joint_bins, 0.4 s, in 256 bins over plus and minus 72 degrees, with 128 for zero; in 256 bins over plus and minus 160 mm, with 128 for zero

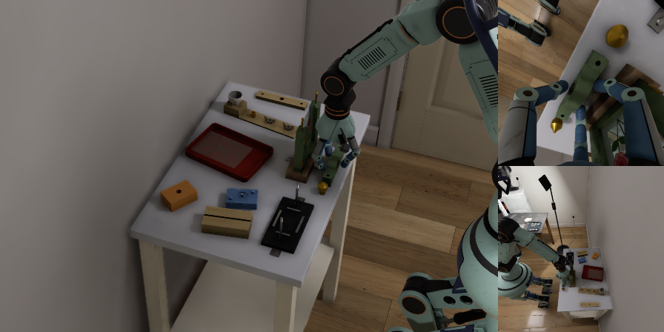R joints 5 14 117 1 38 -9, 396 -38 32, -1 0 -100, 100 5 -1, 45, tips 0 -31 146, 27 15 146, -27 15 147. Torso joints 164. Base. Camera 43 1356 1315, 28 -68 -68, -92 -39 1

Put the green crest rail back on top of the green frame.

128 128 128 128 128 128 71 128 129 128 126 127 128 129 127 128 128 128 128 128
